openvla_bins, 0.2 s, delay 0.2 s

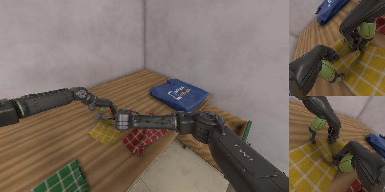R -141 154 630, -25 69 68, 1 -70 71, 0, tips 16 35 125, 21 50 126, 7 51 125, -12 45 121, -27 49 109. L -215 117 666, 0 82 57, -76 37 -54, 55, tips 15 -12 124, 21 -82 125, 4 -83 125, -12 -83 122, -28 -85 109. Base. Head 0 36. Camera 1295, 0 -81 -59

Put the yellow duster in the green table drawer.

128 128 128 128 128 128 0 128 128 128 128 128 128 128 128 128 128 128 128 128 128 128 128 130 130 128 128 128 148 128 128 128 128 128 128 128 128 128 128 128 128 128 128 128 128 128 128 128 128
